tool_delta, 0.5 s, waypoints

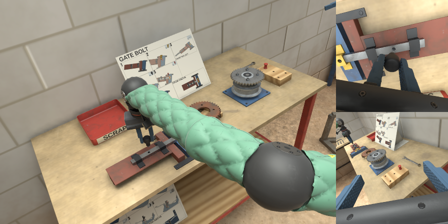R 715 475 1240, -96 27 -7, -5 8 100, 110. L -156 652 687, 0 100 0, -99 0 -13, 27. Base. Camera 767, -7 62 78, 99 12 0

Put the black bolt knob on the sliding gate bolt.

R500500500500500500500 L502503516500500500474 B500499500
